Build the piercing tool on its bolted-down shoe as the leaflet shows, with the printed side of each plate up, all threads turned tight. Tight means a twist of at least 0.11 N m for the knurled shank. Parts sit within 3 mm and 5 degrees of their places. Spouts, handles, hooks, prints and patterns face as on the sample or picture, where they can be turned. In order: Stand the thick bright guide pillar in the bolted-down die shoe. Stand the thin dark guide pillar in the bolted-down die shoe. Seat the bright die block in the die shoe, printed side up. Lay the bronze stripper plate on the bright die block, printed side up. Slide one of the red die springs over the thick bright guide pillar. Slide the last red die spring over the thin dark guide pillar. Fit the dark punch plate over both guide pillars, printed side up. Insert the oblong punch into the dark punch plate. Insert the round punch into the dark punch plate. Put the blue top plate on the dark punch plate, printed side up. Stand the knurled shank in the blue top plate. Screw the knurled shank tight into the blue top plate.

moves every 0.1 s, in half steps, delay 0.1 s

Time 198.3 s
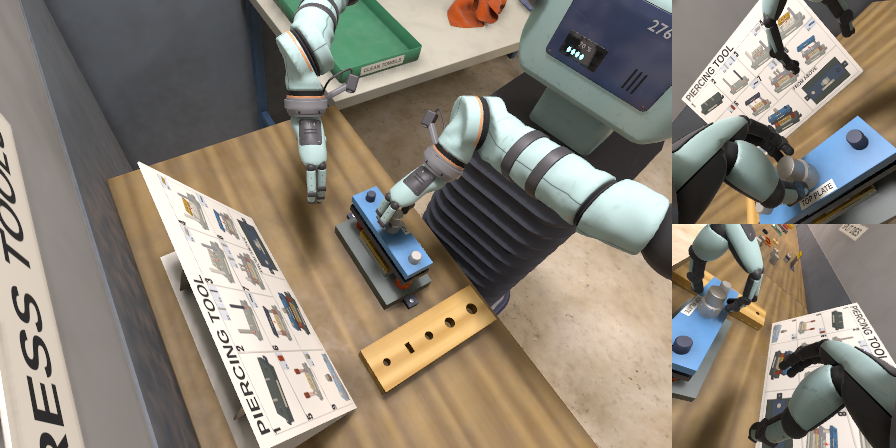C557 R503640362500600500509500400065t513500604i520578605m505579605e514603456 L539646350500600501573500568031t513483604i520439605m505439605e604586307

L503496500497442500500t500495500i500505500m500504500
L504496499
L504496499499500499500t500496500i500505500m500504500
L504498499500510500500t500496500i500505500m500504500
L504498499500542500500t500501500i500505500m500504500
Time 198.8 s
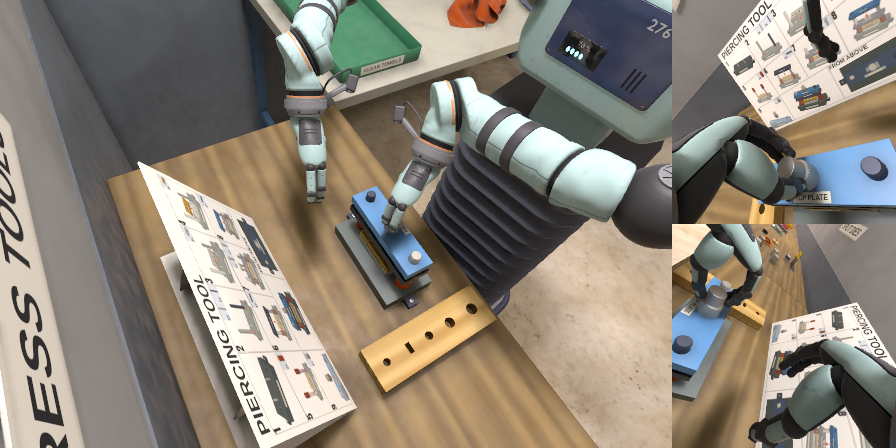C557 R503640362500600500509500400065t513500604i520578605m505579605e514603456 L539646350500600499548501588022t513478604i520444605m505443605e597584316

L503498500501580499500t500499500i500501500m501500500
L506498500501600499500t500492498i500503499m500502499e558520433
L506498500500606500500t501485496i499506498m500505498
L504498499500606500500t501482494i499508497m499507497
L504498499500604500500t501484495m500507497
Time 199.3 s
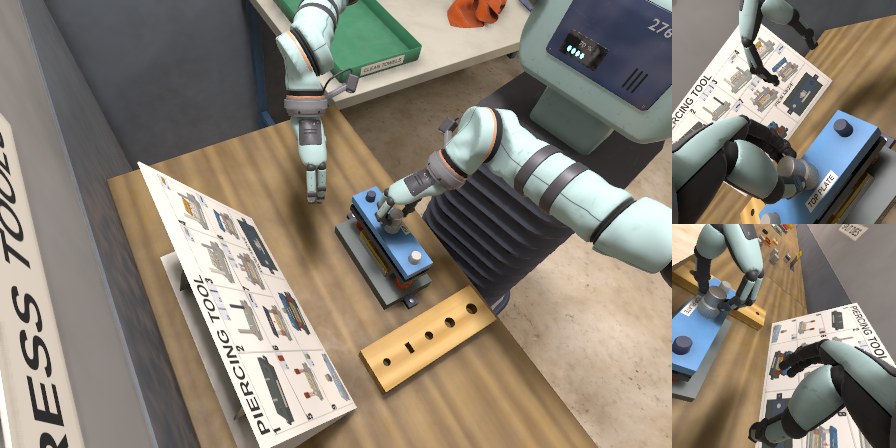C557 R503640362500600500509500400065t513500604i520578605m505579605e514603456 L539646350501600499597499526019t513476604i520445605m505444605e608588302

L503498500500602500500t501484495i499510497m500508497
L504498499501598499500
L503498497503594500500
L500498497503594500500t501484495
L500498497501596499500
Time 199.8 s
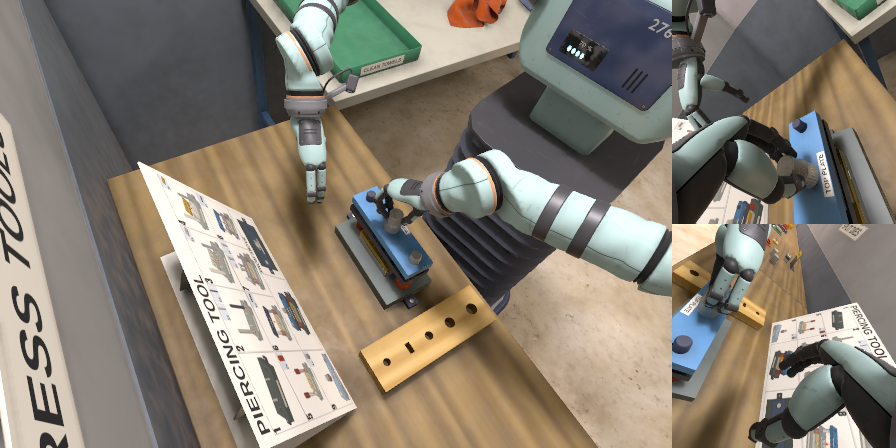C557 R503640362500600500509500400065t513500604i520578605m505579605e514603456 L540646350500600498578499437018t514476604i521446605m505445604e615584295

L500498500501600499500
L501498501501604499500
L501496501501606499500
L501496501501602499500
L503498503501596499500
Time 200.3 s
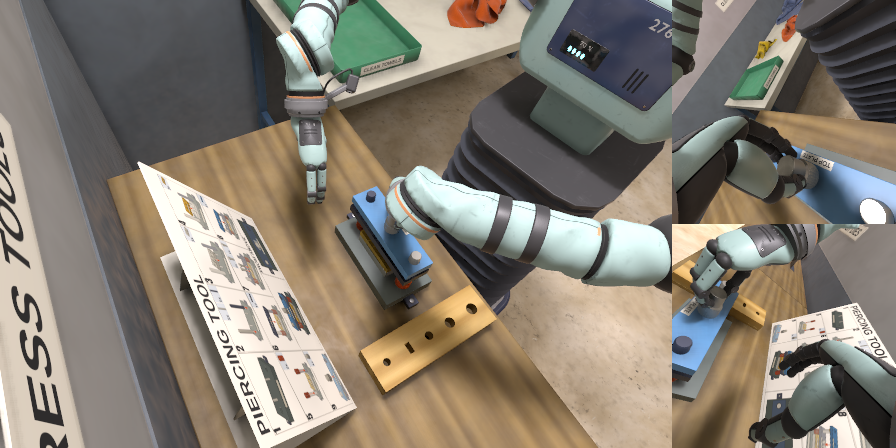C557 R503640362500600500509500400065t513500604i520578605m505579605e514603456 L539646350500600499492499400018t514476604i521446605m505445604e606592306

L503496503500574500500
L503496503500538500500
hold
hold
hold
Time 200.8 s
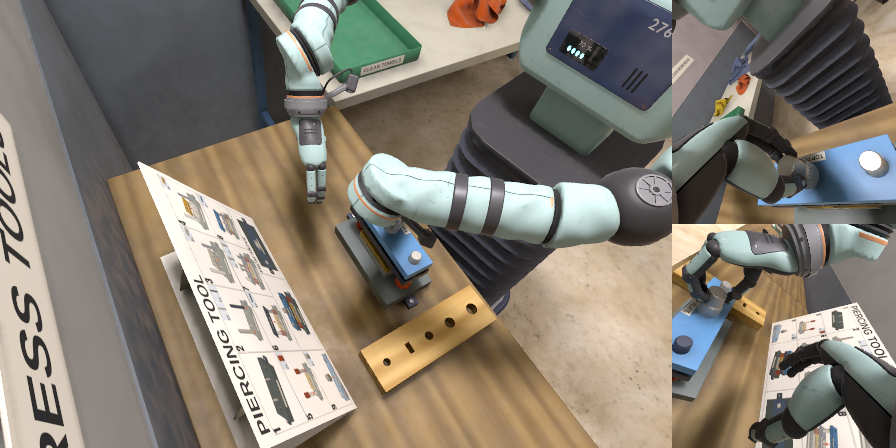C557 R503640362500600500509500400065t513500604i520578605m505579605e514603456 L539646350500600500450500413018t514476604i521446605m505445604e596591321

L503496503499498499500t499491498i499505499m500504499
L503498503499496499500t500499500i500501500m500501500
L503498503499494499500t500501500i500499500m500499500
L504498501500484500500t500501500i500498500m500498500
L504498501500448500500t500501500i500497500m500497500e532502447
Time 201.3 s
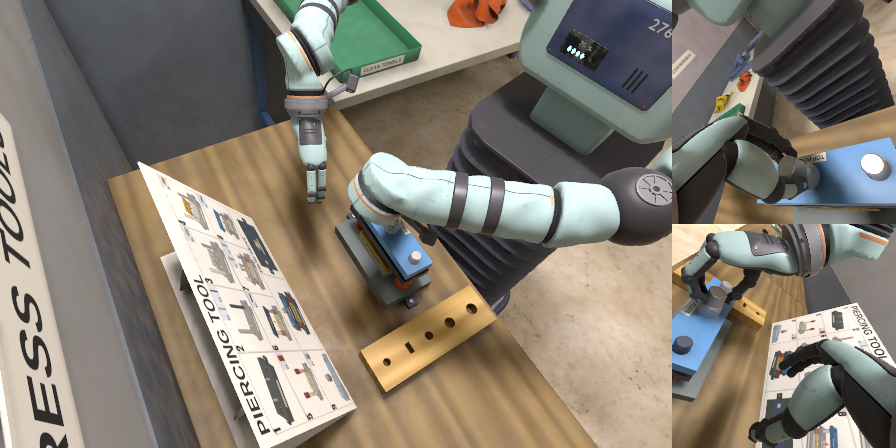C557 R503640362500600500509500400065t513500604i520578605m505579605e514603456 L539646350501600499454499411021t515479605i521445605m505444605e596591321

L504498499499414501500t500501500i500497500m500497500
L506498497500398503500t499503500i500495500m500496500
L507496499501394501500t499504500i499496500
L506496500501394501500t499503500
L503498500500396503500t499501500e533448457
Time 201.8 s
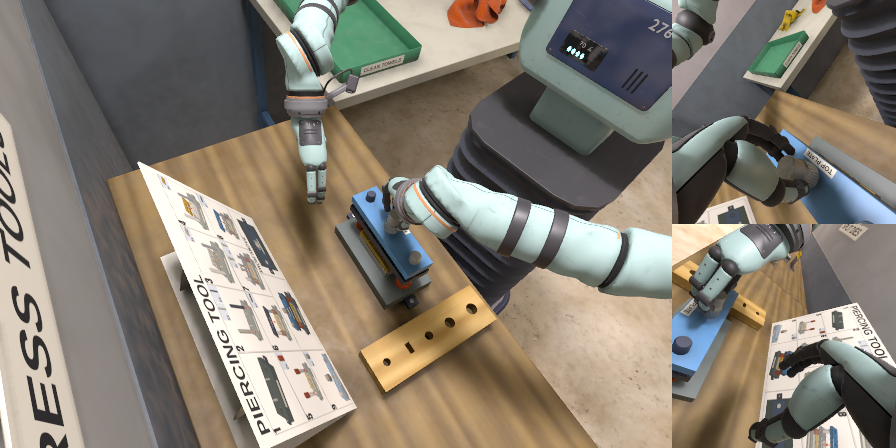C557 R503640362500600500509500400065t513500604i520578605m505579605e514603456 L539647350501600498537498407030t514483605i521439605m506439605e610591302

L501496501500402503500
L503496503501408501500e504460490
L503498503501406501500e504512499
L503496500501400501500
L501494499500396503500
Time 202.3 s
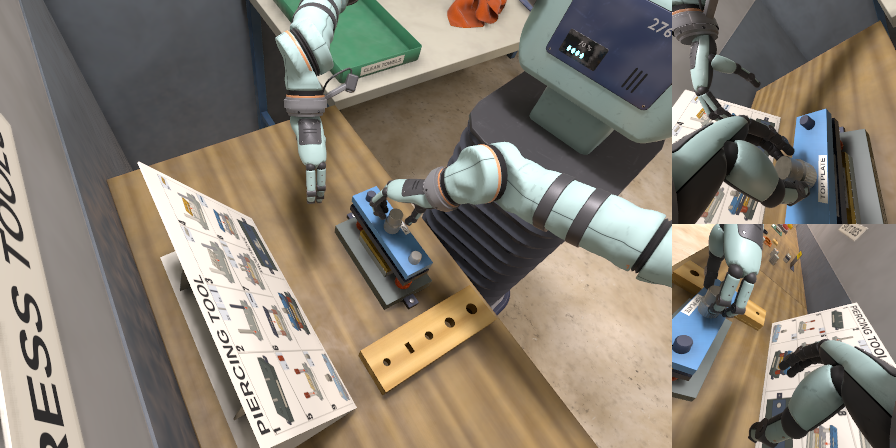C557 R503640363500600500509500400065t513500604i520578605m505579605e514603456 L540647351502600499596498474031t513483605i520439605m506439605e614581296

L501496499499394504500
L500496500497392503500
L500496500497394500500
L501498499497400500500e441490571
L503498500497406500500t500498500i500502500e444470571
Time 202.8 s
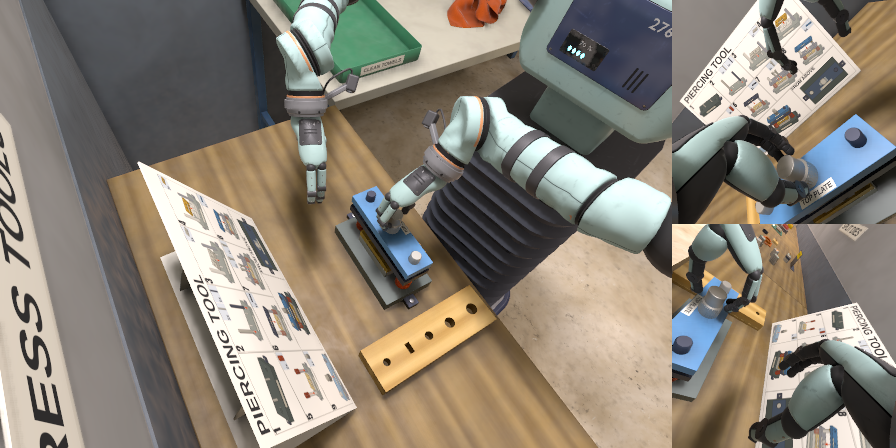C557 R503640362500600500509500400065t513500604i520578605m505579605e514603456 L539646350501600500575499567031t513483605i520439605m506439605e604585307

L503496500497436500500t500494500i500506500m500504501
hold
L506496497499500499500t500495500i500506500m500505500
L506496497500510500500t500495500i500506500m500506500
L506498500500540500500t499500500i500501500m500506500
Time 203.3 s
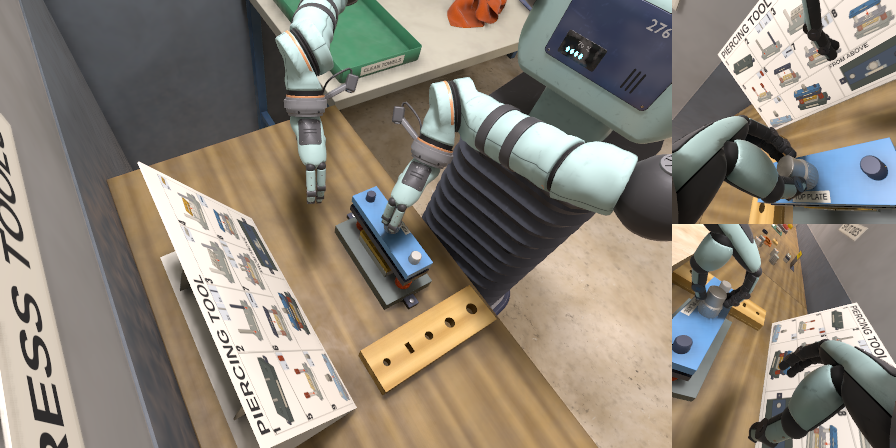C557 R503640362500600500509500400065t513500604i520578605m505579605e514603456 L539646350500600499547501588021t513478605i520445606m506443606e596581317

L504498501501576499500t500496499i499503499m500502499e540520444
L506498500501598499500t500489497i499506498m500505498
L506498500500606500500t501482494i498510497m499508496
L506498500500606500500t501482494e556502443
L504498499501606499500t501482494i498511497m499510496
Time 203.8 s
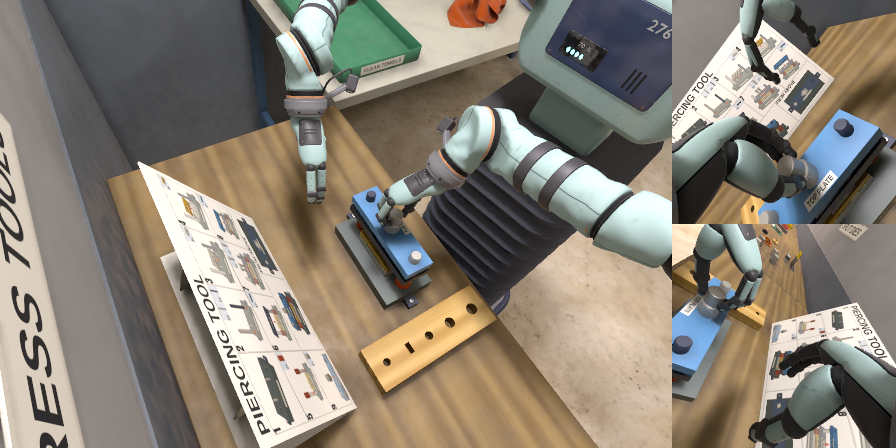C557 R503640362500600500509500400065t513500604i520578605m505579605e514603456 L540647350501600499596499529018t514476604i520446606m505444606e607585303

L504498499501602499500
L504498499503598500500
L503498497503596500500
L500498497500592500500e503530503
L500498497500592500500
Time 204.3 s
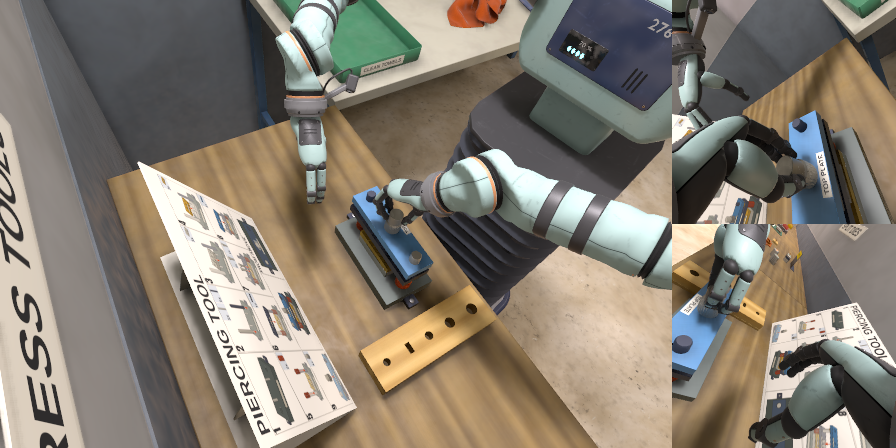C557 R503640362500600500509500400065t513500604i520578605m505579605e514603456 L540647350501600498579498439018t514476604i520446606m504445605e614580295

L503498500503598500500
L503496500503604500500
L501496501501606499500t499482495m501508497
L501498501501604499500
L503496503501598499500
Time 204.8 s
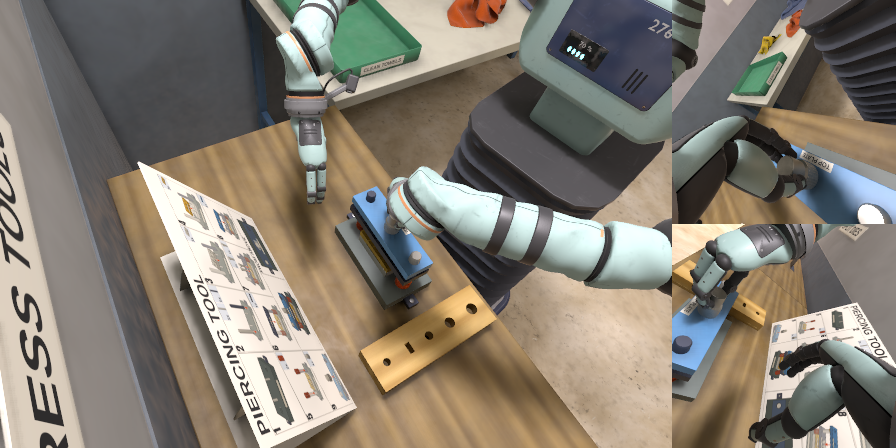C557 R503640362500600500509500400065t513500604i520578605m505579605e514603456 L540647350500600499496499400018t514476605i520446606m505445605e606592306

L503496503500580500500
L503496503500544500500
hold
hold
hold
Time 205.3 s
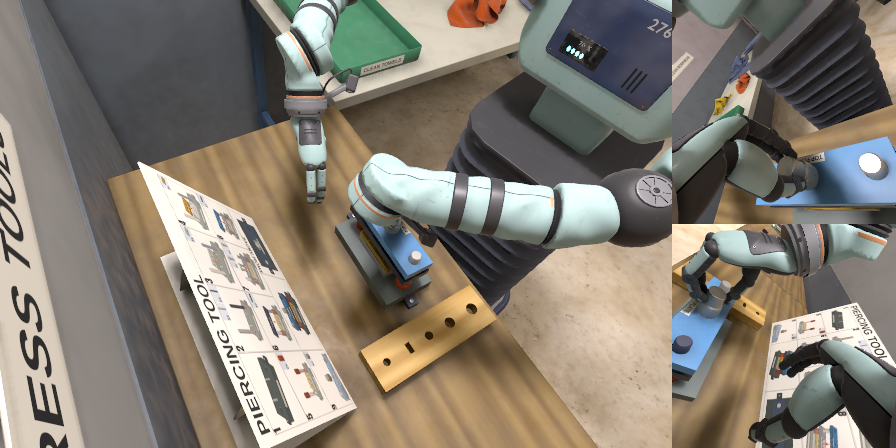C557 R503640362500600500509500400065t513500604i520578605m505579605e514603456 L540647350500600499451500413018t513477605i520447606m506445605e596591321

Lt500488496i499506498m500505498
L500498503501498501500t500497500i500501500m500501500
L500498503501494501500t500501500i500499500m500499500
L503496503500484500500t500501500i500499500m500499500
L503498500500448500500t499501500i499498500m500498500
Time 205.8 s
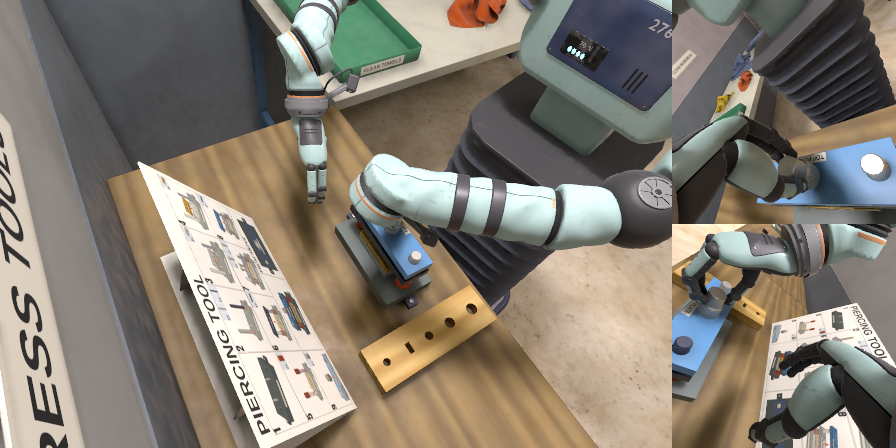C557 R503640362500600500509500400065t513500604i520578605m505579605e514603456 L539647350500600500454500411021t513479605i521445606m506444606e596591320

L501498499500414500500t499501500i500497500m500497500e555506419
L504498499501400501500t500505500i500493500m500493500
L507498499501396501500t500505499m500496500
L506496497501394501500t500503499
L504496499501396501500t500500499i500499499
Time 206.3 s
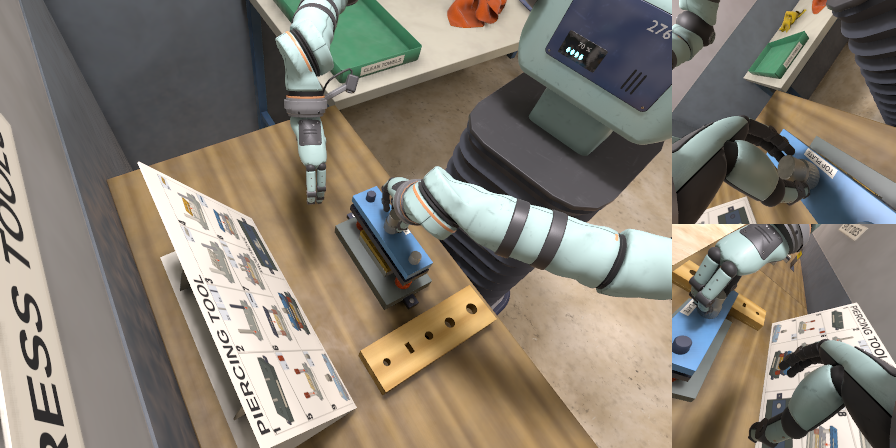C557 R503640362500600500509500400065t513500604i520578605m505579605e514603456 L539647350501600499527499404031t513483605i520439606m506439606e610591302

L504496501501402501500t500499500
L504498504501408501500
L503498503500406500500e503506500
L500496500500400500500
L500494497500394503500
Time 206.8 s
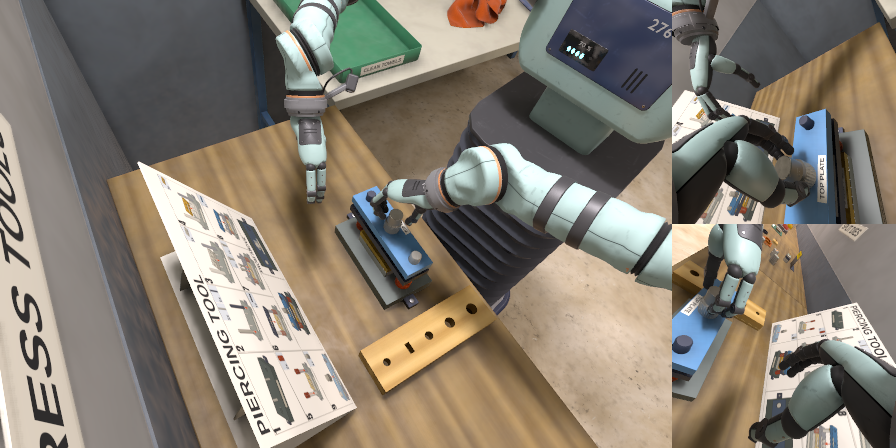C557 R503640363500600500509500400065t513500604i520578605m505579605e514603456 L540647351502600500596498473032t513483605i520438605m506439606e615583295

L501496499500394503500
L501496499499394501500
L500498500497394500500e441498563
L500498500497400500500
L503496500497406500500t500499500m500502500e445474570
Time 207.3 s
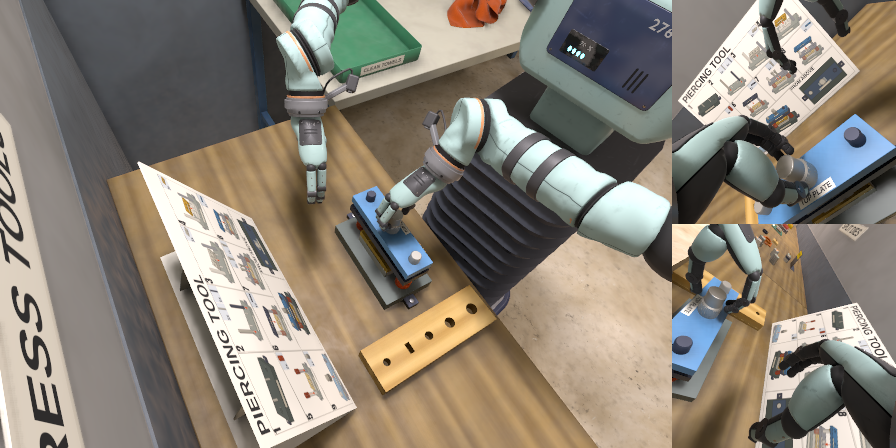C557 R503640362500600500509500400065t513500604i520578605m505579605e514603456 L539647351500600501575499566032t513483605i520438605m506439606e604587307

L504496499497436500500t500495500i500504501m500506500
hold
L504496499499500499500t500495500i500505500m500506500
L506496500500510500500t500495500i500507500m500501500
L506498500501540499500t500495500i500507500
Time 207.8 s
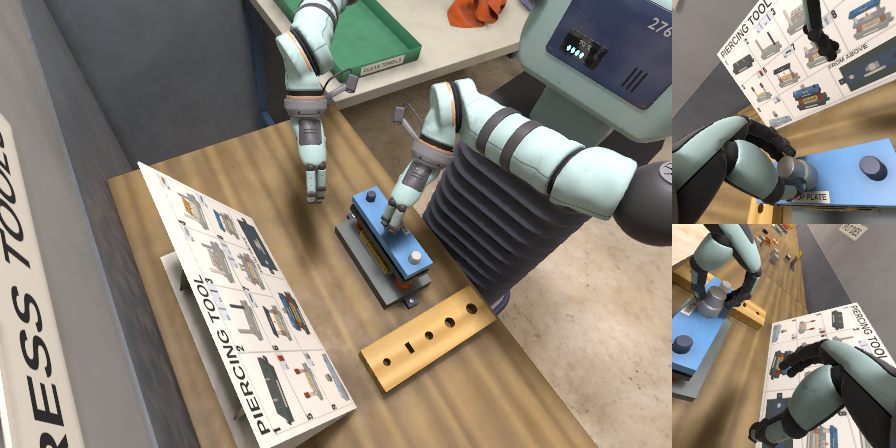C557 R503640362500600500509500400065t513500604i520578605m505579605e514603456 L539647350500600500547500588022t513478605i520443606m506443606e597583316

L503498500501578499500t500501500i500504500e540518444
L504498499500598500500t500495498i499503498m499506498
L504498499500604500500t501488496i498506497m499509497
L504498499500606500500t501481494i498509497m499511496
L504496499501606501500e547488454
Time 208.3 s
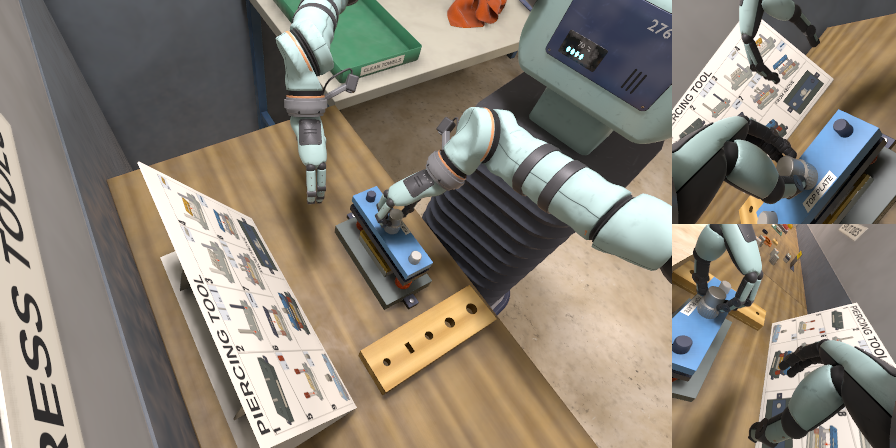C557 R503640362500600500509500400065t513500604i520578605m505579605e514603456 L539647350501600500596499528019t514476604i520446605m505445606e608586303

L504498499501602501500t500483495
L504498499500598500500
L503496497500596500500
L500496497501592501500e503530503
L500496497501592501500
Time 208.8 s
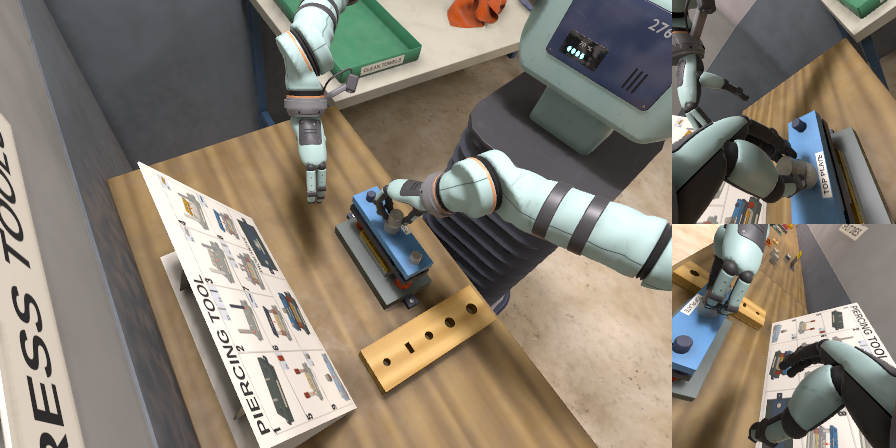C557 R503640363500600500509500400065t513500604i520578605m505579605e514603456 L540647350501600498579498439018t515476604i520446605m505445605e614581295

L501496499503598500500t498483494
L501496499503602500500
L501496501503606500500
L501496501501604499500
L501496501500598500500
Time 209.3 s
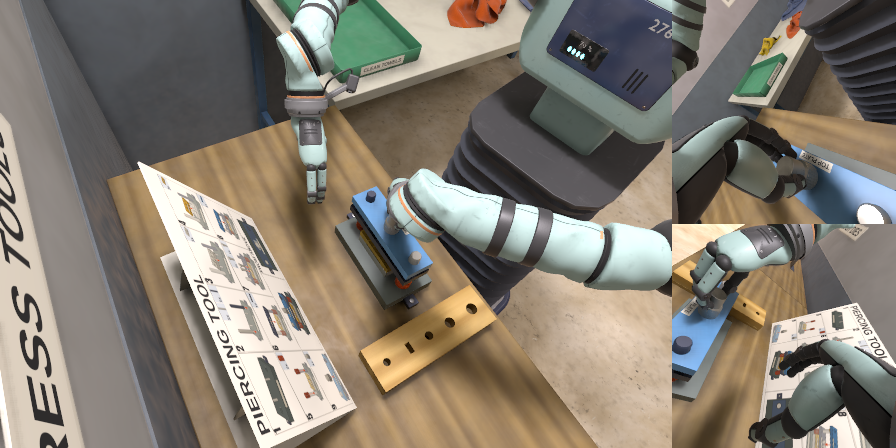C557 R503640362500600500509500400065t513500604i520578605m505579605e514603456 L540647350500600500496500400018t514476604i520446605m505445606e607592306

L503496503500582500500
L503496503500546500500
hold
hold
Lt498483495
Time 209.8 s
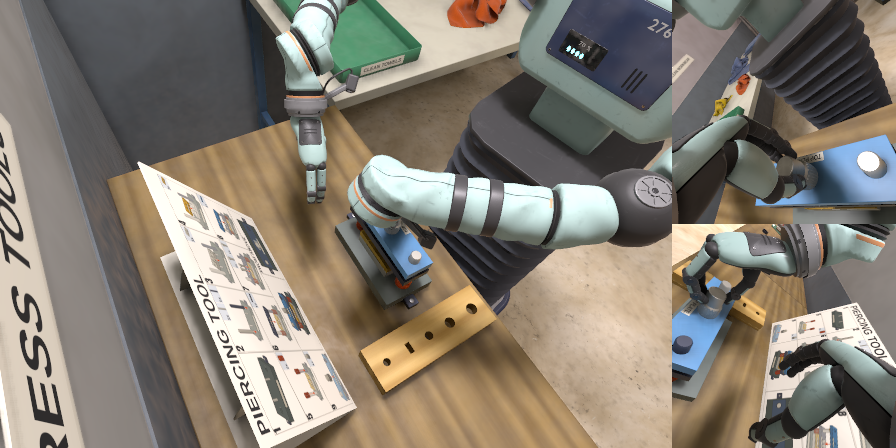C557 R503640362500600500509500400065t513500604i520578605m505579605e514603456 L540647350500600500450500413018t514476604i520447605m505445606e596591321

Lt498489497i499505498m500506498
L501496504500498500500t500497500i500501500m500501500
L500496506500496500500t500501500i500499500m500499500
L500496503500492500500t500501500i500498500m500498500
L501496501500478500500t499501500i500498500m500498500
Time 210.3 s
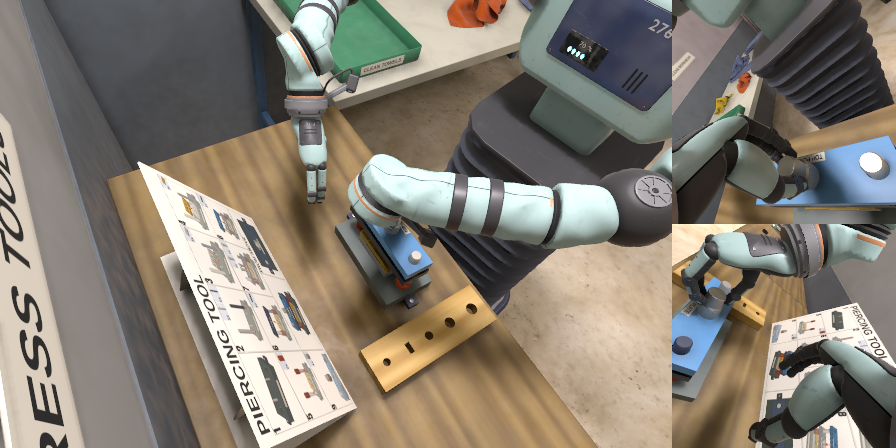C557 R503640362500600500509500400065t513500604i520578605m505579605e514603456 L539647350500600500452500412021t515479605i521445606m505444606e596591321

L503496500499442501500t499501500i500498500m500497500
L504496499499410501500t499504500i500494500m500495500e559506415
L506496497501398501500t499505500
L507498499503394503500t499503500
L503498500501394501500t499501500m501499500e552468441
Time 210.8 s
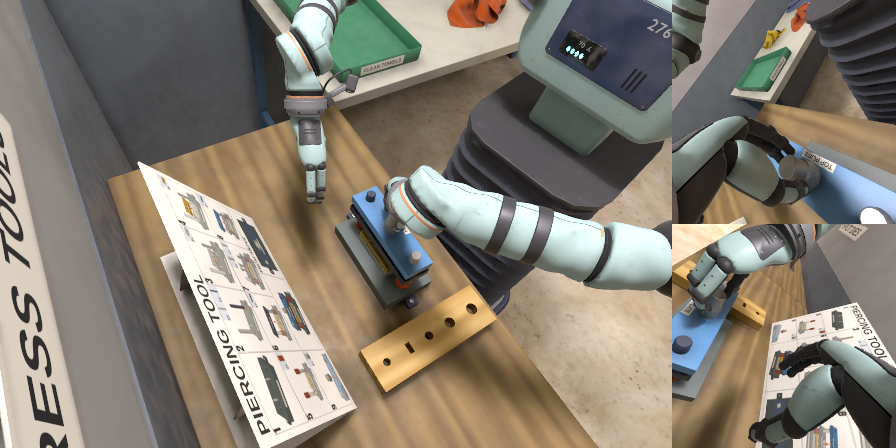C557 R503640362500600500509500400065t513500604i520578605m505579605e514603456 L539647350500600498521498402032t513483605i520439606m505439606e607592305

L501496501501396501500
L503496503501402501500t500499500
L506496503501410501500e507476490
L504498501501412501500e507524499
L501496499501412501500t500496500i500503500m500503500
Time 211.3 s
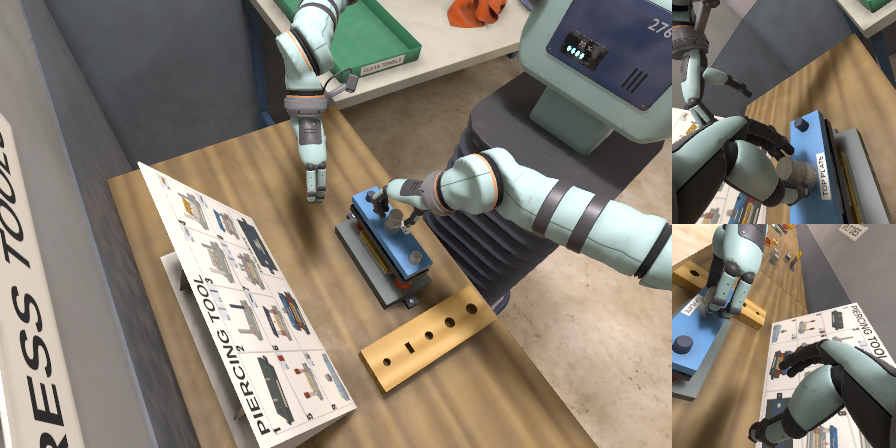C557 R503640363500600500509499400065t513500604i520578605m505579605e514603456 L540647351501600499591498458032t513483605i520438606m506438606e614581295

L500494497500444503500t500494500i500506500m500506500
L499496499500482503500t500494500
L501498501500502500500t500494500i499506500m500506500
L503498500500512500500t500500499i499506500m500506500
L504498499500540500500i500506499m500501499
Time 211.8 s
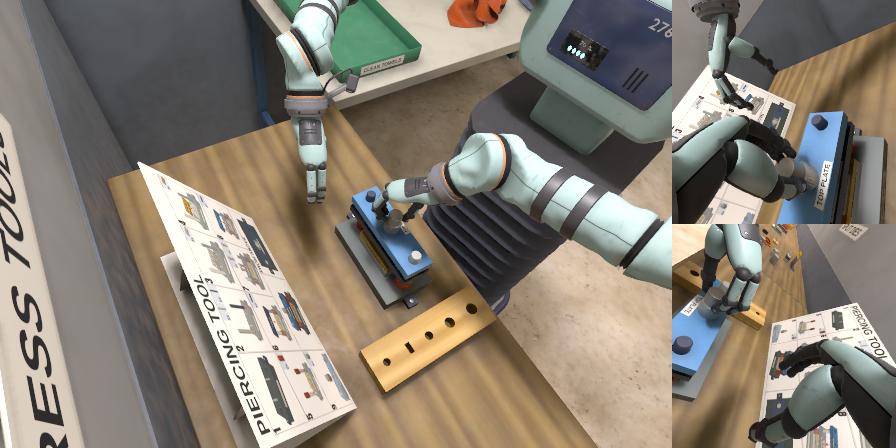C557 R503640362500600500509500400065t513500604i520578605m505579605e514603456 L539647351500600500599500487021t513478605i520445606m506444606e614586297

L504500499499572499500t500495499i500502500m500503499
L504498496500588500500t500487498i499504499m500506498
L503496497500590500500t501481496i499506498m499509497e494512506
L500498497500590500500t501480494i498509497m499511496
L501498499503592500500
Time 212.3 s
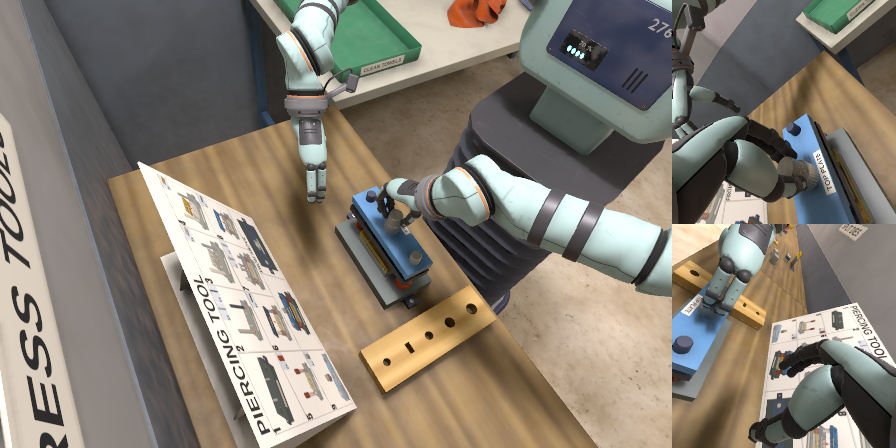C557 R503640363500600500509500400065t513500604i520578605m505579605e514603456 L539647350501600498567498426018t514477605i520447606m505446606e614583296

L503498500503588500500
L501498501501580501500t499481494
L501496501501552501500
hold
hold
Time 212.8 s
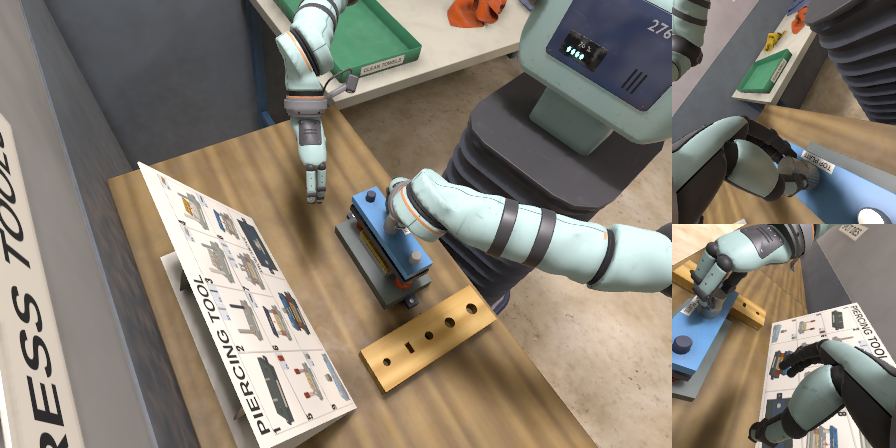C557 R503640362500600500509500400065t513500604i520578605m505579605e514603456 L539647350500600500509500400018t515477605i520446606m505446606e607592305

L503498500t497485495i499508497m500507497
L500498500499496499500t499494499i500503499m500503499
L500498500499494499500t500501500i500499500m500499500
L501498501500486500500t500501500i500499500m500499500
L503498500500456500500t500501500i499498500m500498500
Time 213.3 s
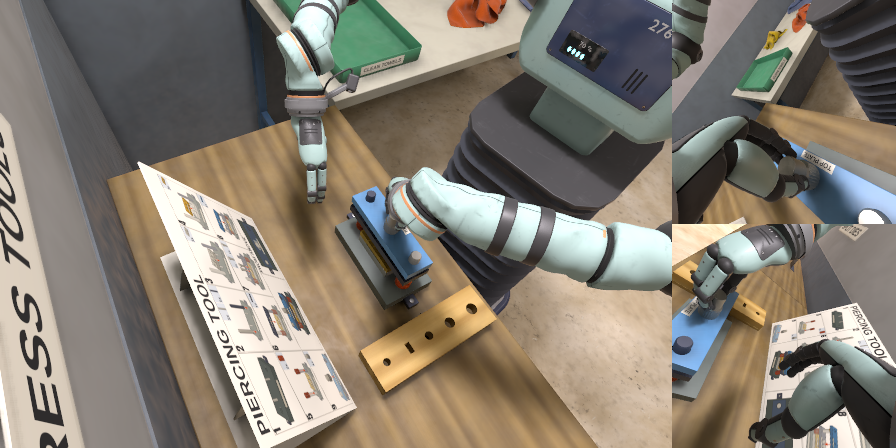C557 R503640363500600500509500400065t513500604i520578605m505579605e514603456 L539647350500600499512499401021t516479605i520445606m505445606e607592305

L501498499500426500500t500501500i500498500m500498500e537476458
L504498499500412500500t500504500i500494500m500494500
L506496500500410503500t498506499i500494499m500494499
L504496501501414501500t498503499
L503496503501426501500t497493500i500505500m501505500
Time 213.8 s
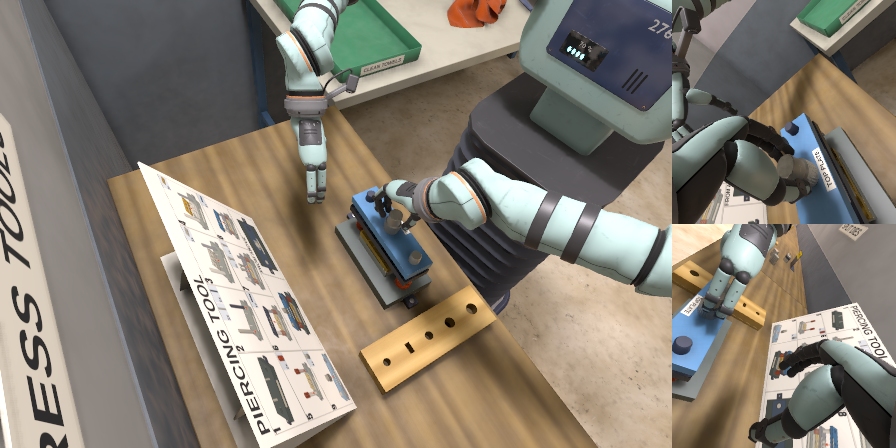C557 R503640362500600500509500400065t513500604i520578605m505579605e514603456 L539647350501600499575499434032t515484605i520439605m505439605e614583296

L501496501501456501500t498493500i500504500m501505500
Lt499494500i500504500m500505500
L501496499501502501500t500497500i500505500m500506500
Lt500499500
L503498500500506500500i500504500m500500499
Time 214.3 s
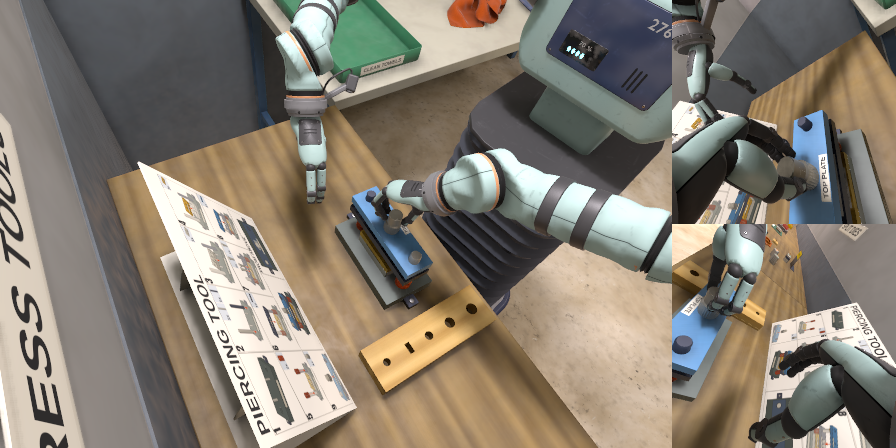C557 R503640362500600500509500400065t513500604i520578605m505579605e514603456 L539647350500600500589500455021t513479605i520445605m506445606e614578296

L503498500499514499500t500493498i500502499m500504498
L504498499499540499500t501483495i499505498m499508497
L504498499500568500500t502474490i499510496m499512495
L501498499500582500500t501474490i498512496m499513494
L503496500501588501500
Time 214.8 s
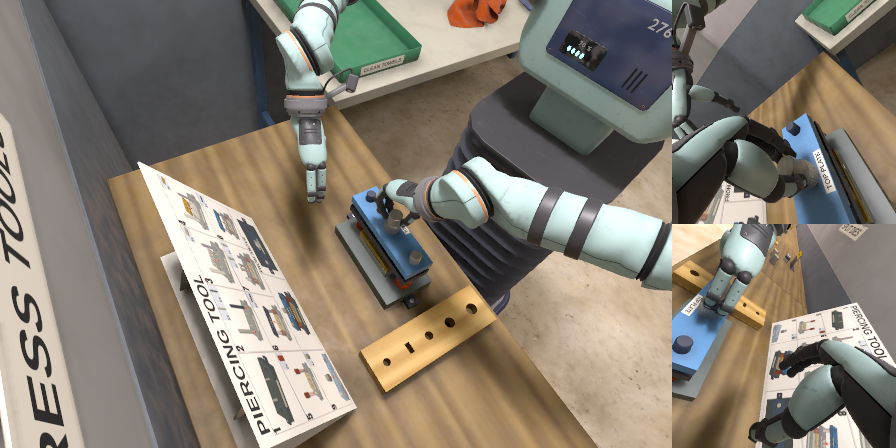C557 R503640363500600500509500400065t513500604i520578605m505579605e514603456 L539647350501600499567498426017t516476604i520446605m505446605e613579296

L504496501501586501500t497476491
L504496501501580501500i499513496
L504496501500552500500t494476491
L504496501500520500500
Lt490476491m501510496
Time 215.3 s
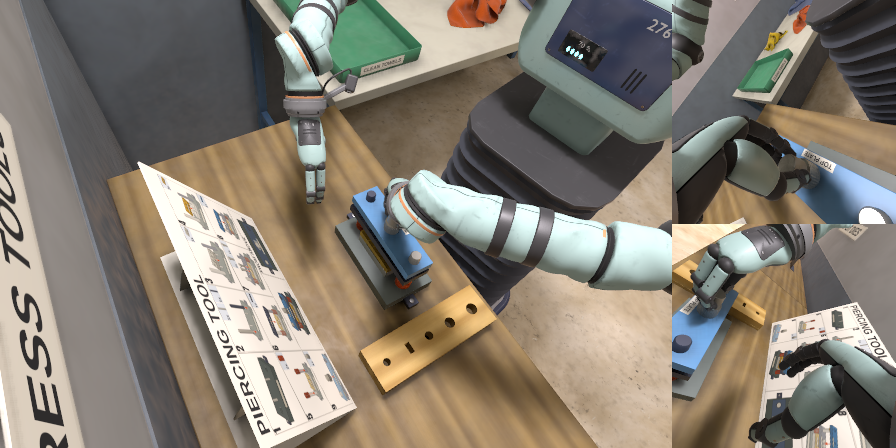C557 R503640362500600500509500400065t513500604i520578605m505579605e514603456 L539647350501600500509500400016t521475604i520446605m504448605e607590305

hold
Lt493481493i499510497m501508497
L504496501t496493498i499504499m500503499
L501496501t500501500i500499500m500500499
Lt500501500m500499500
L503492500t499501500i500498500m500497500
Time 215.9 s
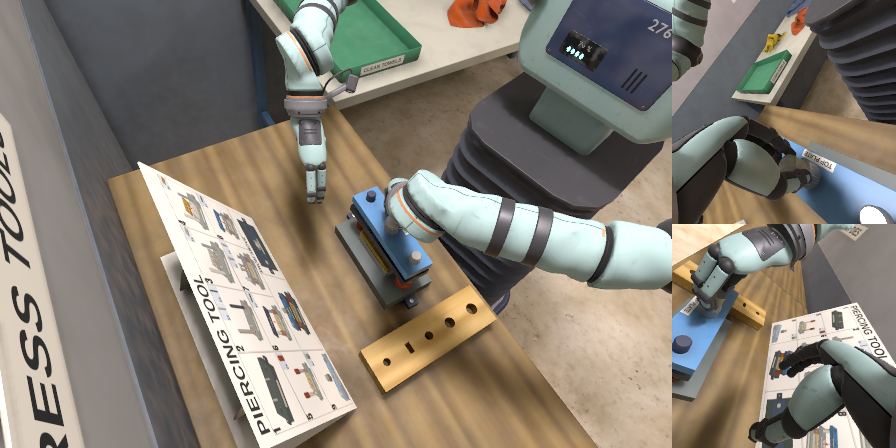C557 R503640362500600500509500400065t513500604i520578605m505579605e514603456 L539647350500600500509500400017t522476604i520444605m504448605e606590305

L503478500t499502500i500498500m500497500
L504464499t499501500
L524460479t497507500i500493500m500493500
L547464454t494512500i500488500m501487500
L566474436t494516500i500484500m501483500
